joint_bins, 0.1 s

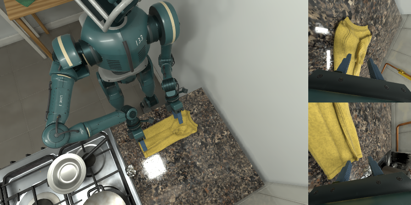R joints 88 29 -119 121 -152 77 21, 459 -92 205, 68 0 -73, 73 0 68, 50. L joints -3 5 -24 133 -13 -89 111, 414 135 212, 68 -1 -74, 74 1 68, 49. Torso joints 476. Base. Camera 572 -101 1124, -31 16 -94, 43 90 2

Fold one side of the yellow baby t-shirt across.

128 126 129 126 129 128 127 115 129 130 130 128 131 128 128 114 128 126 125 128
